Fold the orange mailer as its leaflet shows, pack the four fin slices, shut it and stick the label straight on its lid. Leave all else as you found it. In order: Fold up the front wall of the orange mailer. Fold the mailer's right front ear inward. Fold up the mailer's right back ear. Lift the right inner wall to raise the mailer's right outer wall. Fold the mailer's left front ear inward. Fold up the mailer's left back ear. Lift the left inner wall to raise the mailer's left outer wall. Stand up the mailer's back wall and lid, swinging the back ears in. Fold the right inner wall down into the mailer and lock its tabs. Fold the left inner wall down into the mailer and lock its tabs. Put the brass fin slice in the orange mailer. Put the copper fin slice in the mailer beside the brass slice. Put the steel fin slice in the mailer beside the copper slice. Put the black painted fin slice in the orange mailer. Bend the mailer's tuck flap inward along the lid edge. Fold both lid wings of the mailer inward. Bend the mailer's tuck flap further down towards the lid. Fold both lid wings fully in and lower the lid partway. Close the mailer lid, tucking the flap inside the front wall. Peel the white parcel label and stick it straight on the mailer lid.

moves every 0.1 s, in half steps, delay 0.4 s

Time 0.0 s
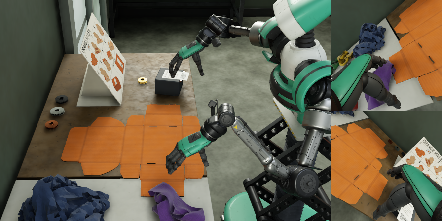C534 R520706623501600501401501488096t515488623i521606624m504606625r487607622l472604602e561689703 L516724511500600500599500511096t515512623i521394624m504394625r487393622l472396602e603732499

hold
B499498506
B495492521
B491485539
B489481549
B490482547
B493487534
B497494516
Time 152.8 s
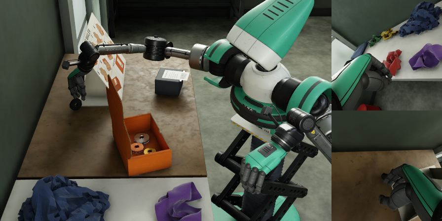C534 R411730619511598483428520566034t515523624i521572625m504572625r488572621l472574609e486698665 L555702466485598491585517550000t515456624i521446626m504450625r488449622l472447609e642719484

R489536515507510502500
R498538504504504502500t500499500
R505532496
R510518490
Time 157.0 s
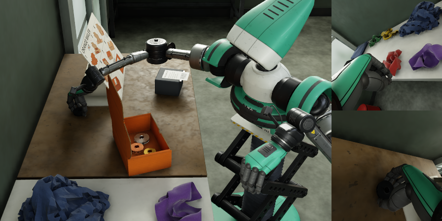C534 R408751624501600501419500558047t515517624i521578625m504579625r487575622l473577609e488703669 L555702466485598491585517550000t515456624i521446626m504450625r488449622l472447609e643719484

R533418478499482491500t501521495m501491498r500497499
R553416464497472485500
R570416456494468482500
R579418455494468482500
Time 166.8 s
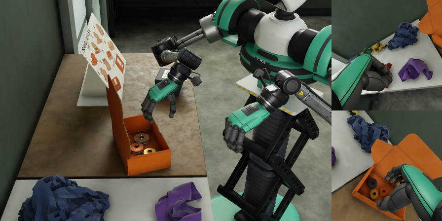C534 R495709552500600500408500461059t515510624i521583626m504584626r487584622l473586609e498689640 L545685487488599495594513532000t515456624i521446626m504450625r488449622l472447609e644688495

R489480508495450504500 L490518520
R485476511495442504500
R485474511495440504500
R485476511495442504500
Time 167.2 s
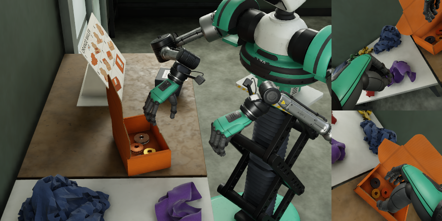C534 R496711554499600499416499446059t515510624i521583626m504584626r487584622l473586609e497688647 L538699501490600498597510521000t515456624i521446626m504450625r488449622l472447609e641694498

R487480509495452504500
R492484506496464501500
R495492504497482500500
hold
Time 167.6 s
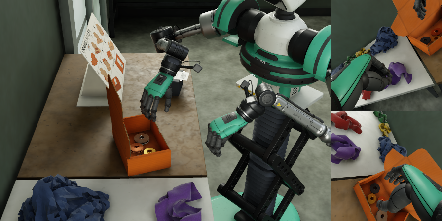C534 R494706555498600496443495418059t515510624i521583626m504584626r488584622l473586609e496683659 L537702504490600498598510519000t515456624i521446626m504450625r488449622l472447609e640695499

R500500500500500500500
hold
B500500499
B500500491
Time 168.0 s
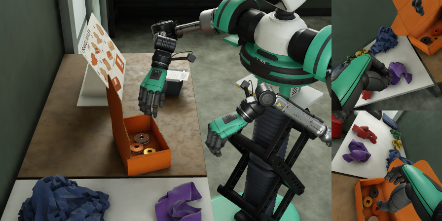C534 R492703557498600492467492406059t515510624i521583626m504584626r488584622l473586609e497680665 L537702504490600498598510519000t515456624i521446626m504450625r488449622l472447609e640695499

B501500476
B502500459
B503500445
L498500501 B504500436
B504501431
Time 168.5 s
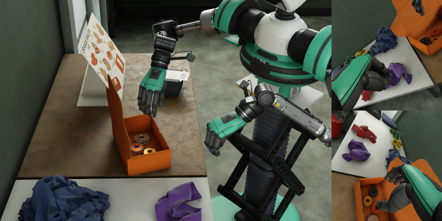C534 R491703559498600492466492406059t515510624i521583626m504584626r488584622l473586609e497680666 L535702505490600499598510517000t515456624i521446626m504450625r488449622l472447609e639695499

B503501432
B503500438
Lt501497500i499503499 B503500449
B502500463
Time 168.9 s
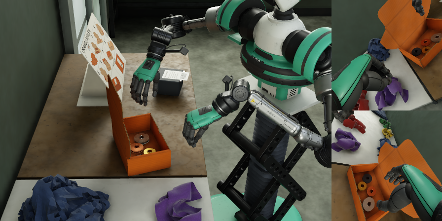C534 R483703577497600493451492413059t515510624i521583626m504584626r488584622l473586609e506680680 L518702517490600500600510501000t515456624i521446626m504450625r488449622l472447609e622695494

Lt501497499i500503499 B501500480
hold
Lt500498499
hold
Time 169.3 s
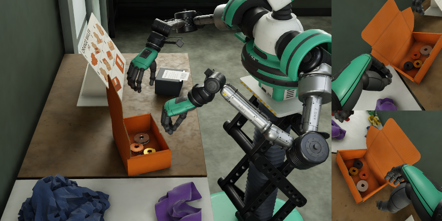C534 R479703597496600493437492423059t515510624i521583626m504584626r488584622l473586609e520680695 L503702532490600502598510484000t515456624i521446626m504450625r488449622l472447609e600695491

hold
hold
R498478494498508501500t500503500i500497500m500496500r500497500l500495500 L497506502497512502500i499502499r500499500
R499454486497516502500t500509500i500491500m500491500r500491500l500490500 L492514503494526502500t500504500i500497499m500495500r499494501l500495501
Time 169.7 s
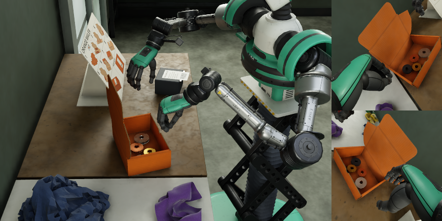C534 R479703599495600494435492424059t515510624i521583626m504584626r488584622l473586609e523680698 L502702534490600502598510482000t515456624i522446626m504450625r488449622l472447609e596695491

R498430477496524505500t500512500i500488500m500488500r500488500l500488500 L488522504491540504500t500515501i500489501m500488501r500490500l499487501
R496416471496528505500t500501500i500499500m500499500r500494500l500496500 L486526505489550505500t500518501i500487501m500483502r500482500l500485501
R491408464496532505500t500506499i500497499m500498499r500495500l500496500 L485528506486554505500t500516501i500487500m500489500
R485410456496534505500t500501500i500496500m500497500r500498500l500498500 L485530506486556505500t500509500m500491499l501492499
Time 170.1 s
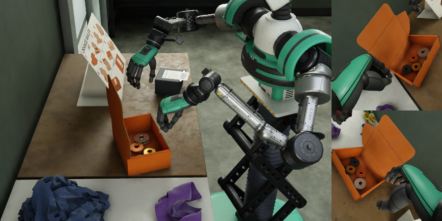C534 R479700599495600493432491427056t515511624i521582626m504582626r488582622l473583609e523680697 L501703534490599501596510476000t515456624i521446626m504449625r488449622l472447609e596695491

R474426440498530504500t500504500m500495500r500498500 L483530507486556505500l501495499
R461446427500526503500t500502500i500499500m500499500r500499500 L484530505488558507500
R450470418501520502500t501512498i499495499m500497499 L484530505486558508500
R446490416500514500500t500501500i500499500m500499500 L484532505486556508500
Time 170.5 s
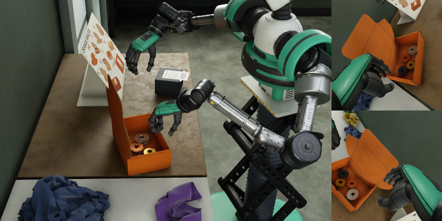C534 R477685593490599492421487441043t515518624i521575626m504576625r488573622l473575609e515677687 L499708535487599497584510447024t515473625i521433626m504434626r487432622l472432610e595695492

R443504418500508500500t500506499i500496499m500497500 L485542506486552505500
R446508426500506500500t499496501i500502500m500500501 L488552507488546504500
R457508442500504500500 L494552505492528503500
R469506458500504500500m500501500 L498546501
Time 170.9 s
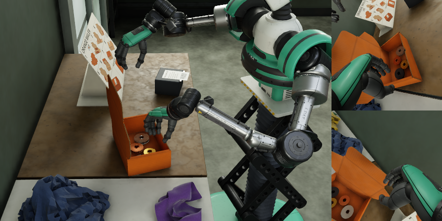C534 R467673577487599494410486458028t516527623i521569625m504571625r488571622l473573609e507671666 L494715536479598494550505414032t515477625i521430626m504429625r487430622l473427609e590695493

R483506477 L503528500500502500500
R495502494 L501510502
hold
hold
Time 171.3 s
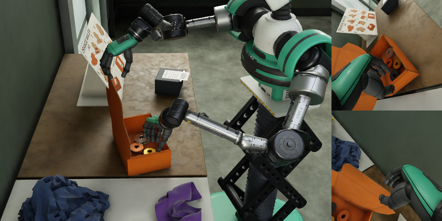C534 R457674563488599495408487462031t515524624i521570625m504570626r488571622l473573609e505667649 L492725537475597493525500403032t515477625i521430626m504429625r487430622l473427609e585696497

hold
hold
R499520498e500504510 L502522499
R497538500 L502544499
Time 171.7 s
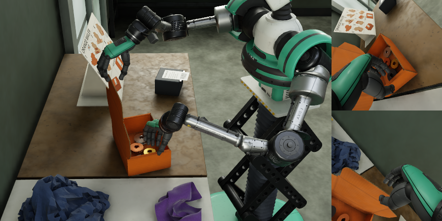C534 R456675561488599495408487463032t515524624i521570625m504570625r488571622l473573609e505667646 L492728537475597494525500403032t515477625i521430626m504429625r487430622l473427609e586698497

R496548501 L500554500
R496542498 L497546500
R497526500 L500530500
hold
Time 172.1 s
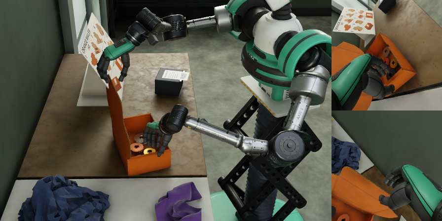C534 R455678561487599495408487463032t515524624i521570625m504570625r488571622l473573609e505667647 L492731537475597494525500403032t515477625i521430626m504429625r487430622l473427609e586698497

hold
hold
R500500500
Rt500503500i500498500m500497500r500497500l500497500 Lt500495500i500504500m500502500r500504500l500503500
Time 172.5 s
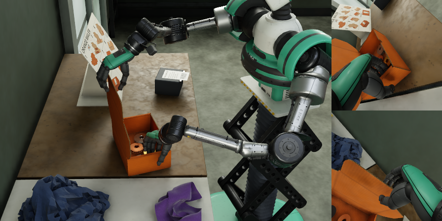C534 R455685561488599495408487463032t515524624i521570625m504570625r488571622l473573609e506671648 L492739537475597494525500403032t515477625i521430626m504429625r487430622l473427609e587701499

Rt500505500i500496500m500495500r500495500l500495500 Lt500493500i500506500m500505500r500506500l500505500
Rt500505500m500495500r500495500l500495500 Li500506500r500506500l500505500
Rt500505500i500496500m500495500r500495500l500495500 Lt500494500i500506500m500505500r500506500l500505500
Rt500504500i500496500m500495500r500495500l500495500 L500500500t500495500i500506500m500505500r500506500l500505500
Rt500504500i500496500m500495500r500495500l500495500 Lt500495500i500506500m500505500r500506500l500505500
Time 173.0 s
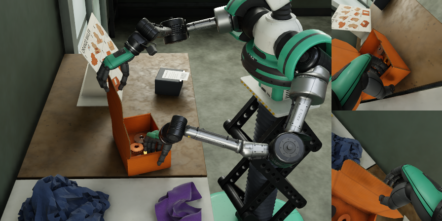C534 R455685561488599495408487463031t515524624i521570625m504570625r488570622l473572609e506671648 L492739537475597494525500403031t515476625i521430626m504430625r487430622l473428609e588701499

Rt500504500i500496500m500495500r500495500l500496500 Lt500495500i500506500m500505500r500506500l500505500
Rt500504500i500496500m500495500r500495500l500496500 Lt500495500i500507500m500505500r500506500l500505500
Rt500504500i500496500m500495500r500495500l500496500 Lt500499499i499502499m500505500r500506500l500505500
Rt500505500i500496500m500495500r500495500l500496500 Lt500500499m500505500r500502499l500505500
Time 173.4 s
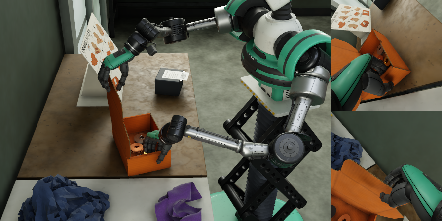C534 R455685561488599495408487463019t515530624i521564625m504563625r488563622l473565609e506671648 L492739537475597493525500403015t515468625i521439626m504436625r487439622l472435609e588701499

Rt500505500i500496500m500494500r500495500l500496500 Lm500505500l500505500
Rt500505500i500495500r500495500l500496500 Lm500505500l500504500
Rt500502500i500495500m500499499l500495500 Lt501488497i500505499m501502499r500501500l500503500
Rt500500499i500495500r500499500 Lt502477492i500511496m501504497r500502499
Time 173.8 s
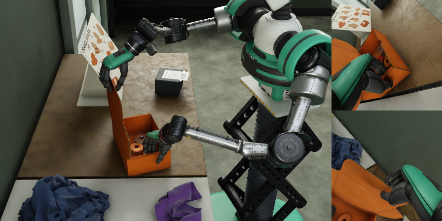C534 R455685561488599495408487463008t515535624i521559625m504557626r488557622l473560609e506671648 L492739537475597494525500403008t515466625i521443627m504443625r487445623l472441609e588701499

Rt501509497i500498499m500496499r500498499l500495500 Lt503470487i499514494m501507495r501503499
Rt502520493i500494497m501494498r500497499 Lr501504498l501502499
Rt503529487i499489494m501491496r501496498 Lt503472488i499514494m500508496
Rt503530486i499488494m501491495r501495498l502498499
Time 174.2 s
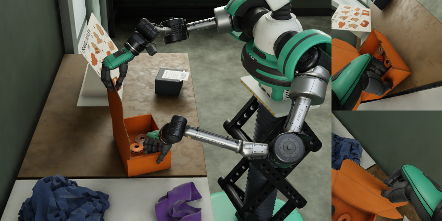C534 R455685561488599495408487463001t515538625i521554626m504553626r487552622l473555609e506671648 L492739537475597494525500403007t515467625i521444625m504445626r487446621l472447609e588701499

Rl502497499 Ll501501500
Rt503528487 Lr500503499
R501500502500500503500
R514502505493500515500
